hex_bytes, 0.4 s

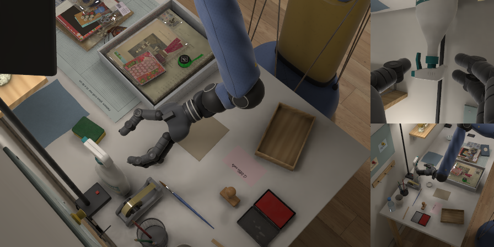R -192 1088 472, -88 34 -34, 36 1 -93, 70, tips 0 -47 176, 15 46 178, -15 46 178. Camera 1317, -4 90 44, 100 4 0

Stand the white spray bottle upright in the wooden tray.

873821ACD84B802815A008008128018007F08018007F0801
